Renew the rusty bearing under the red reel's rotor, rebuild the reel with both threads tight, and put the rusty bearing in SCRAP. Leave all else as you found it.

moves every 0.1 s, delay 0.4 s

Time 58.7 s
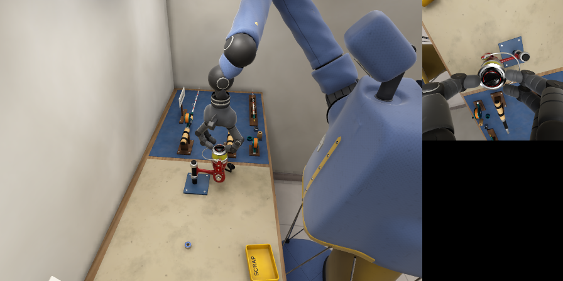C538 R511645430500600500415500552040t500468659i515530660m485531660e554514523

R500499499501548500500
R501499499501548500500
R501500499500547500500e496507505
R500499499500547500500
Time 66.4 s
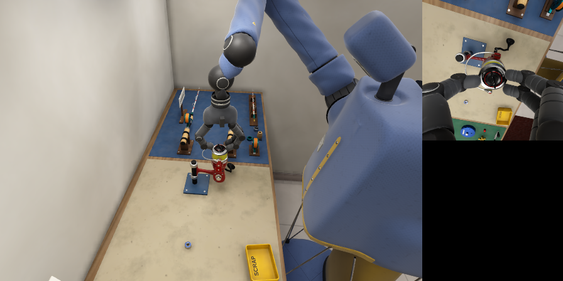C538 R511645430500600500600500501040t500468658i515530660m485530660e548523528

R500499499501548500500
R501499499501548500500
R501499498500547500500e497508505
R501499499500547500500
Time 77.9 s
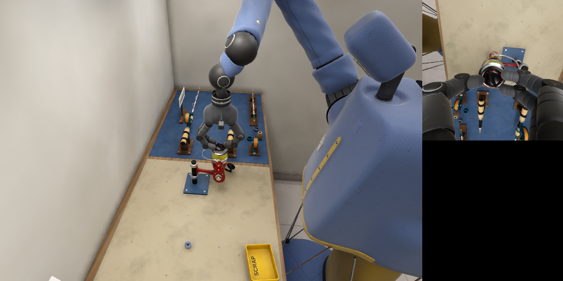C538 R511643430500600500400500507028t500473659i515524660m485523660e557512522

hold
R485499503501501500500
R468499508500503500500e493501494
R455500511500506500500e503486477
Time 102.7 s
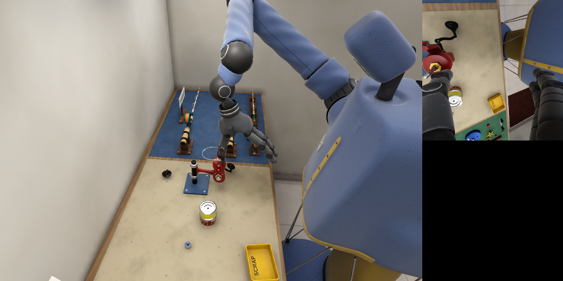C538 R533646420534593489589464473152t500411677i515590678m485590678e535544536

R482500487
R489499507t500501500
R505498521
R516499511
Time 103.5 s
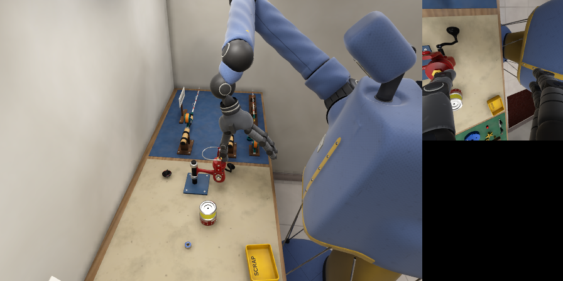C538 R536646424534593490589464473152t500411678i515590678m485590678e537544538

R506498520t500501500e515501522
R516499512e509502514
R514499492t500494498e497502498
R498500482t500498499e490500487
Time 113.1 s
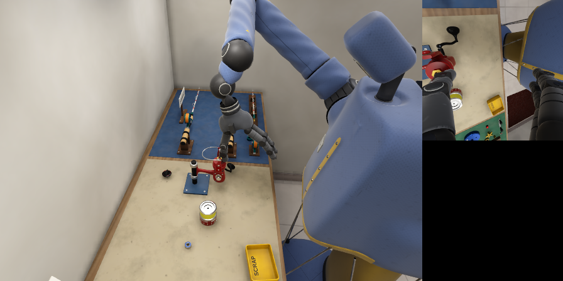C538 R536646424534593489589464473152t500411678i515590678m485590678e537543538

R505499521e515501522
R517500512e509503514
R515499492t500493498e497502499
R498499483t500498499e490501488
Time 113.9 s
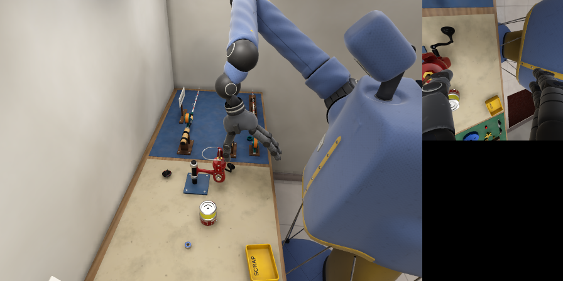C538 R537646421534594489589465472152t500407676i515590678m485590678e535543536

R515500493t500493498e497503499
R498499483t500498499e490500488
R482499487e492499489
R489499506
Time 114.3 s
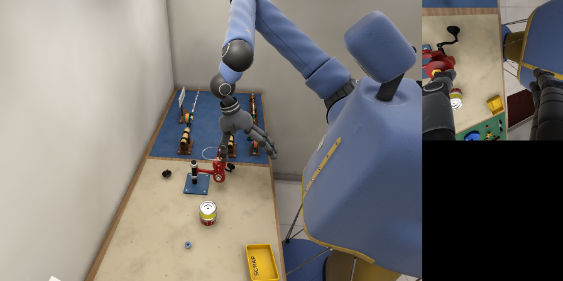C538 R537646424534593489590464473152t500410677i515590678m485590678e538543539

R505499521
R517499512t500497499
R517499493t500493498
R511500486t500498499
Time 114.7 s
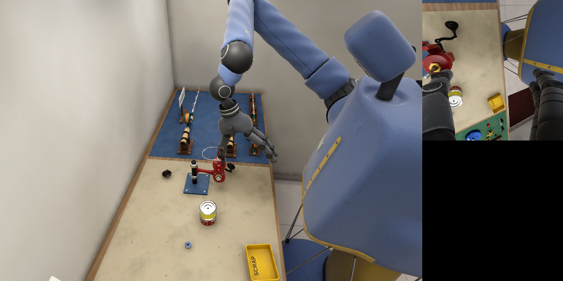C538 R533646420534593490589464472152t500408676i515590678m485590678e534542534

hold
Rt500501500
hold
hold
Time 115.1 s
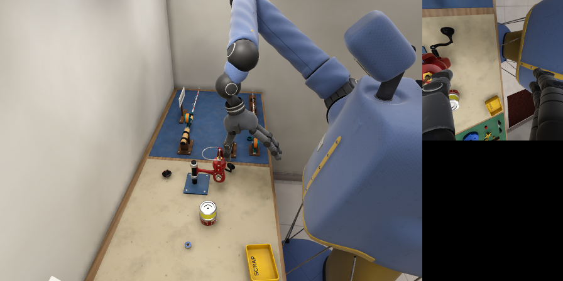C538 R539646421534594490589465472152t500407676i515590678m485590678e536543537

hold
R500484499e510491503
R499469500t500505500i500495500m500496500e518482504
R496462502500500501500t500513500i500488500m500488500
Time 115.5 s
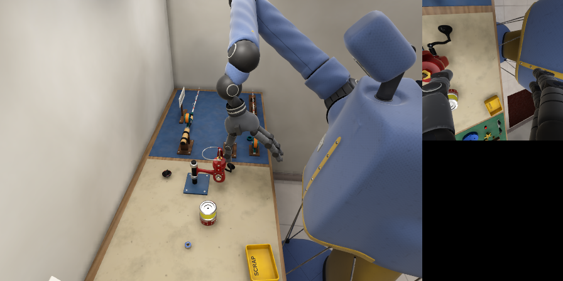C538 R539646421534593489589464472152t500408676i515590678m485590678e536543537

R492464504501499502500t500512500i500488500m500489500
R484479505501497505500t500510500i500489500m500490500
R478494505502496508500t500507500i500489500m500489500
R481501504502497507500t500506500i500489500m500489500
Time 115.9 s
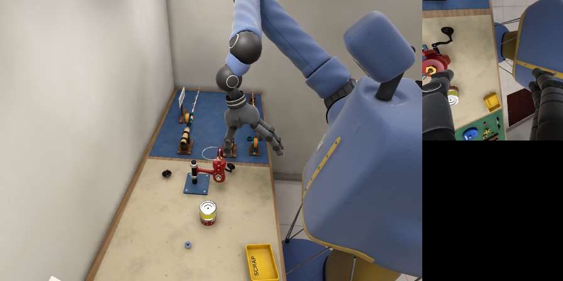C538 R539638421534594489589465472152t500412677i515586678m485587679e540539538

R488502503502498506500t500506500i500489500m500490500
R491503502501498505500t500506500i500489500m500490500e504493498
R492502502501498505500t500507500i500489500m500489500e504494498
R492502501501498505500t500508500i500489500m500489500e503496498
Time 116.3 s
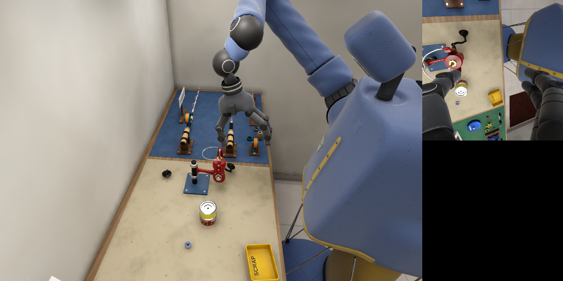C538 R531630424526596492593472475123t500425677i515571678m485571679e546532537

R491503501501498505500t500509500i500488500m500489500
R491502502502498505500t500509499i500488495m500489498
R492502502502498505500t500509500i500488490m500488493
R492502501501498505500t500509500i500487483m500488487
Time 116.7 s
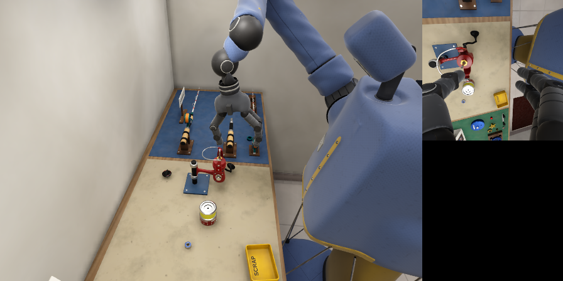C538 R526632426520598494595480478102t500433677i515557678m485558679e547528535

R491502501501498505500t500509500i500489487m500488485
R491502502501498505500t500511492i500490493m500489489
R491502502501499504500t500512487i500490498m500490495
R492502502502499504500t500512484i500494499m500491498
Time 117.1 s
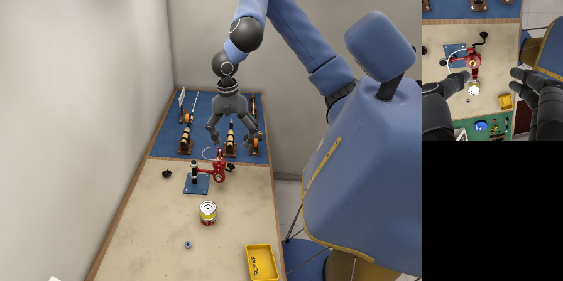C538 R521634427512599496597488481070t500446677i515538668m485540671e548527533

R492502501502498504500t500511489i500495499
R492502501501498504500t500508495i500497500m500496500
R491502502501499503500t500506499m500498500
R491502502501499503500t500505500
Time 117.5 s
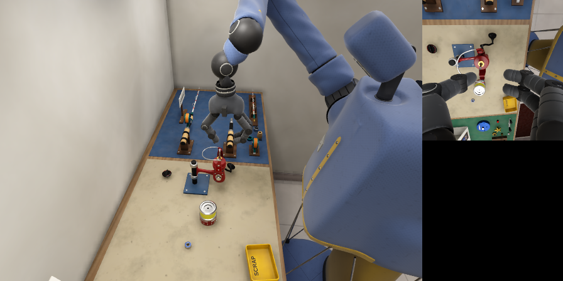C538 R517635429506600498598494483042t500462664i515526660m485527661e548526532

R492502501t500505500
R496501500t500504499
R499499500t500505499i500497499m500497499
Rt500501499i500499499m500499499
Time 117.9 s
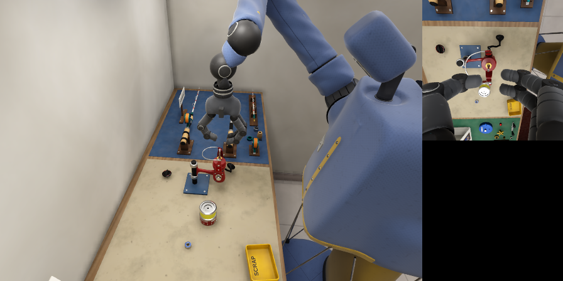C538 R513636430501600500599499485030t500471659i515523660m485524660e548525531

Rt500500501i500501500m500501500
R501502498500501501500m500501501
R501513498500509501500i500501501e494506501
R501524499500517500500e488513501
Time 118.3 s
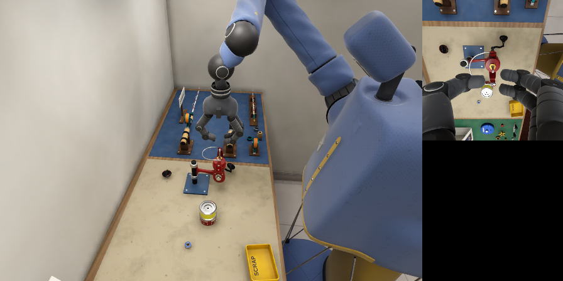C538 R511637431501600500599499485024t500476658i515522660m485522660e547526531

R501530499500519500500
R500530498500517500500
R501527498500510500500
R502523499
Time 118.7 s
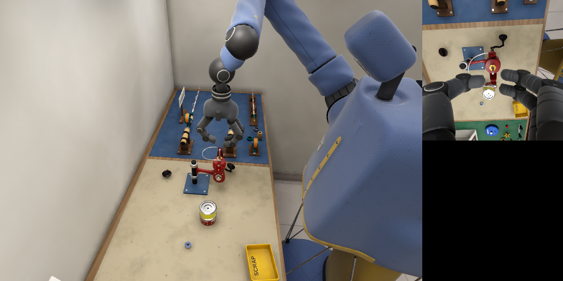C538 R511642431500600500596500472025t500475659i515523660m485523660e545528531

R502515499
R501509499t500505500i500495500m500495500
Rt500506500
Ri500494500m500494500
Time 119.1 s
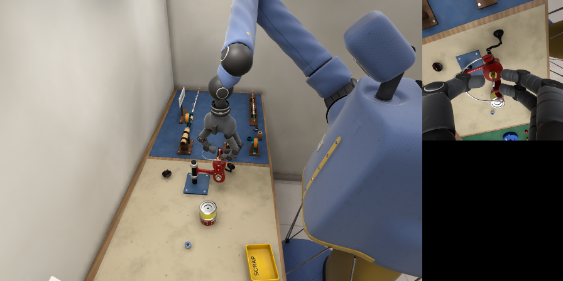C538 R511654430500600500590500457025t500475659i515523660m485523661e539535531

R500499498t500503500i500494500m500494500
Rt500503500i500494500m500494500
Rt500503500i500494500m500494500
Rt500504499i500494499m500494499
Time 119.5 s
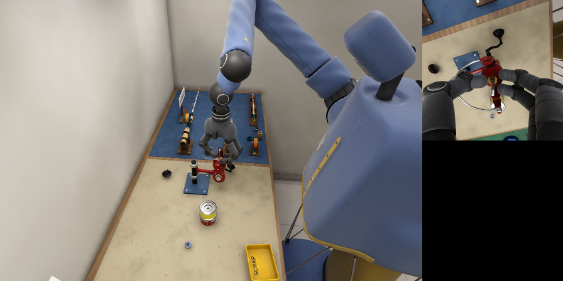C538 R511658431500600500590500457017t500480659i515519660m485519661e536538531

Rt500504499i500494499m500494499
R501499499t500500499i500499499m500499499
Rt500501499i500499499m500500499e502498501
Rt500502498i500498498m500499498
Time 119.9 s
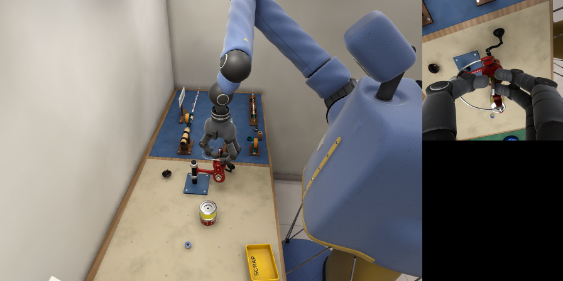C538 R511658430500600500591500457005t500484659i515511660m485511660e536538531

Rt500503499m500498499
hold
hold
R501499499500495500500
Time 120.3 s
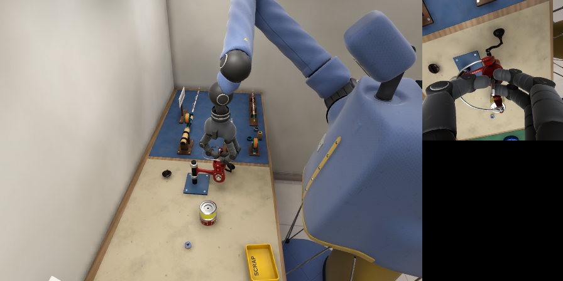C538 R511658430500600500590500457003t500484658i515510660m485510660e536537531

R501498499500491500500
R501498499500489500500
R501498498500489500500
R501498499501492500500
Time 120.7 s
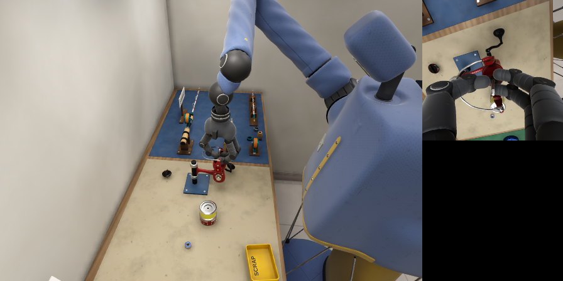C538 R511658430500600500592500460003t500484659i515510660m485510660e536537531

R501497499501494500500
R501496498
R501494499
R501489499
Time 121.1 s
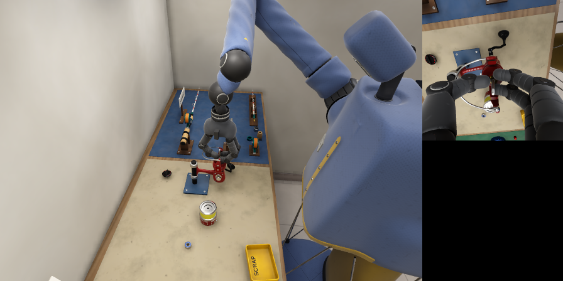C538 R511657431500600500597500474003t500484659i515510660m485510660e537536530

R501484499
R500478499e512490504
R500475499e514487503
R501474498e513488503
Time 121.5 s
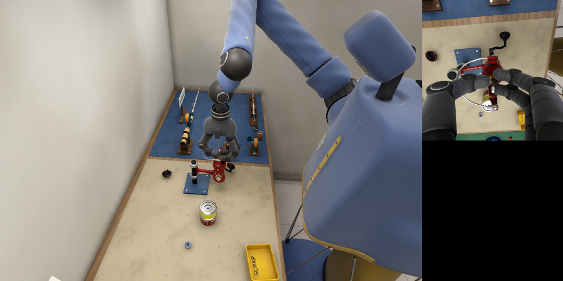C538 R511655430500600500597500477003t500484659i515510660m485510660e538535530

R501477498500500500500e511490503
R500486499
hold
hold
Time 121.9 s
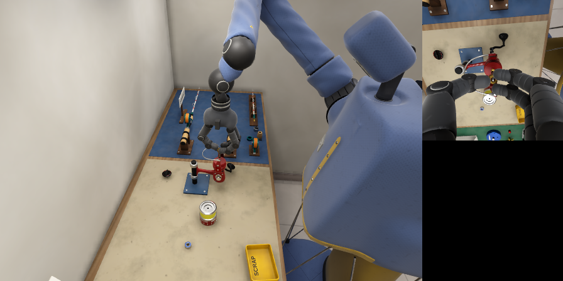C538 R511645430500600500597500477003t500484659i515510660m485510660e543529531

hold
hold
R509498485
R518499471
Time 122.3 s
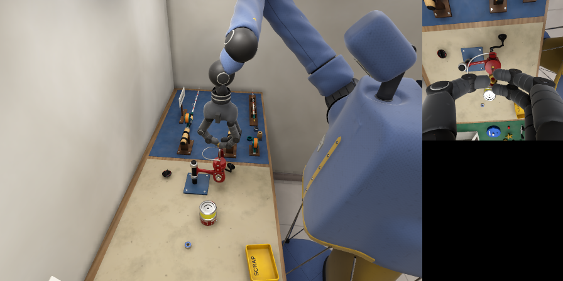C538 R511641431500600500597500477003t500484659i515510660m485510660e545528531

R524499461
R527500456e486494468
R528505455e484495465
R527511457t500504498m500497499
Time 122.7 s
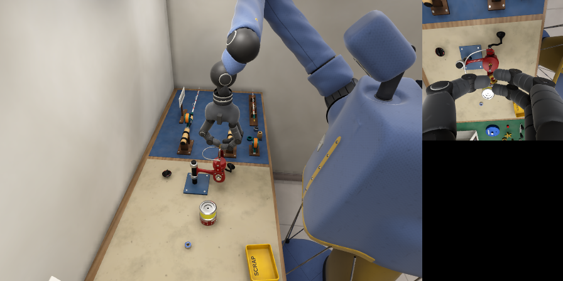C538 R514641427500600500597500477003t500484659i515510660m485510660e544527530

R522524465i500497499
R517538474t500504497m500497498
R509547485t500505497m500496498e470526479
R504551493i500496499e472530485
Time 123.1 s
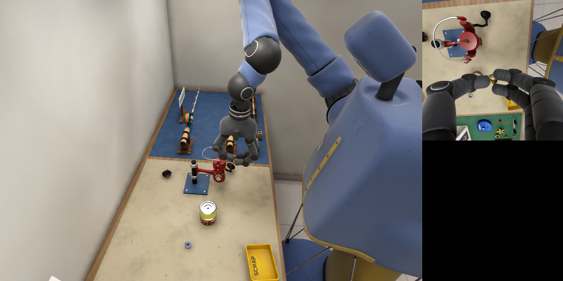C538 R525643408500600501597501477003t500484659i515510660m485510660e538524514

R502552498e472533489
R501551499e472535489
R501548499e475534489
R501543499e479531490
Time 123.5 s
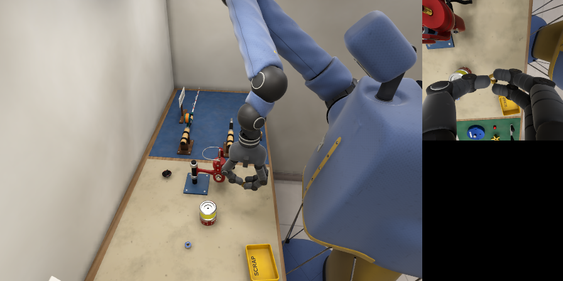C538 R531664398500600501597500477003t500485659i515510660m485510660e522534498

R501531499
R501520499
R501514500
R501509499t500504498i500497498m500497499
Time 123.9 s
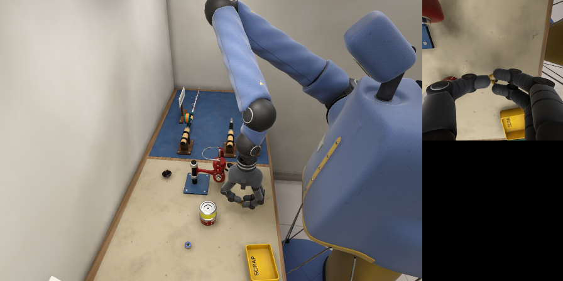C538 R531683398501600500597500477002t500485659i515510661m485510660e514545493

R501504499t500501498i500500498m500500499
Rt500497500i500506499m500506500
Rt500494500i500510500m500510500
Rt500494501m500510501
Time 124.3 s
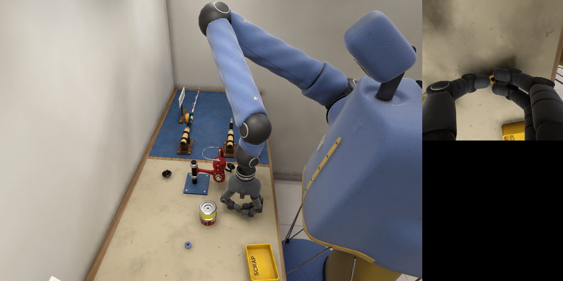C538 R531693399500600500597500477002t500485659i515510661m485510660e508554490

hold
hold
Ri500501500m500501500
hold
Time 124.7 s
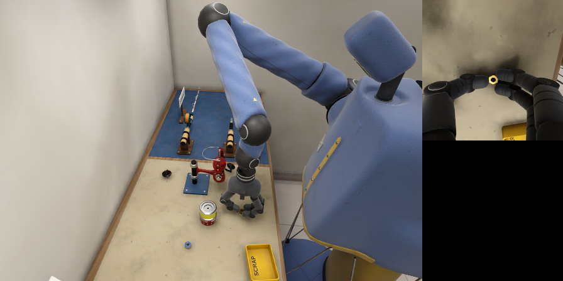C538 R531693399500600500597500477016t500480659i515518660m485518660e508554490

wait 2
R501492499
R501483499
R501473499
R500465498500501500500t500496500i500504500m500503500e517475511
R500456499500508500500t500488500i500512500m500512500e522470514
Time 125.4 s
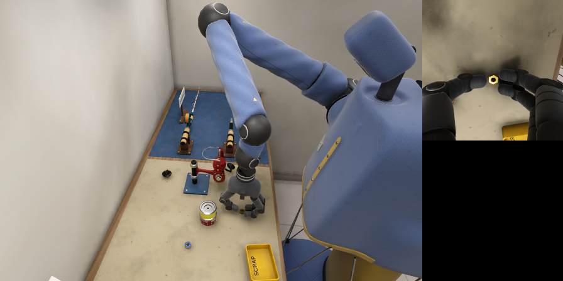C538 R531693399500600500597500477020t500478659i515520660m485521660e508554490

R501449499501516500500t500484505i500520509m500520509e524469516
R501446499501523500500t500481515i500520516m500520516e525471517
R500446499500529499500t500476516i500525515m500525515e526473517
R499446499500533499500t500475511i500518507m500518507e526474518
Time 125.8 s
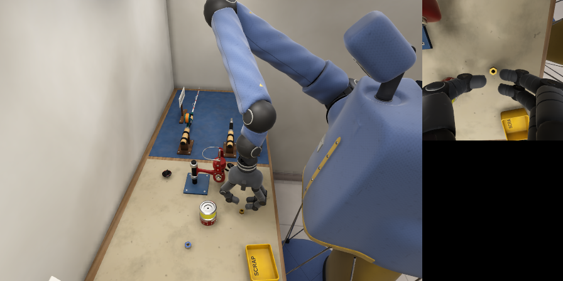C538 R531680399500600500597500475024t500476659i515522660m485522660e513546493

R498447501500535499500t500483504i500516503m500515503
R493451510501536500500i500509501
R486457521501536500500m500505500
R479472533500536499500e522497537
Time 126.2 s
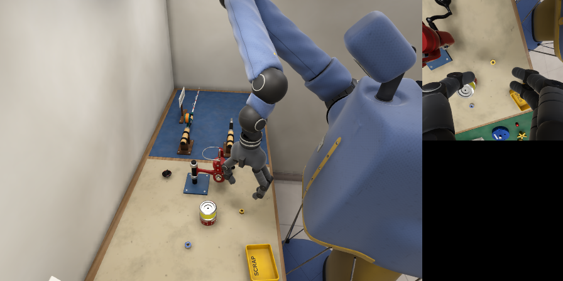C538 R531656399500600500581500441079t500449675i515551677m485551677e524532500

R474487541500534499500
R472497544501531500500e515508537
R473502542501527500500e523497528
R478502535501520500500e522494522
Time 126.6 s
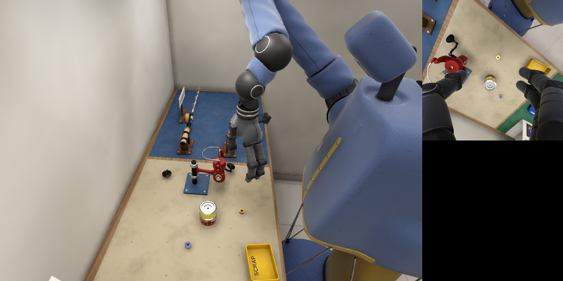C538 R527636405499600500538500408103t500436677i515562678m485562678e536524510

R484501526501513501500e513500517
R491501514501506501500e505503510
R497500504e501502503
hold
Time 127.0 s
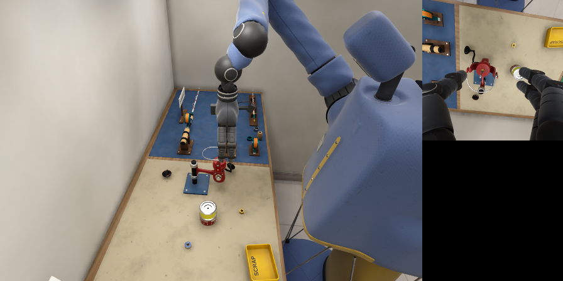C538 R514635426501600499491499400103t500436677i515562678m485562678e547525529

hold
R501510499501501500500
R501522499500502500500
R501527500
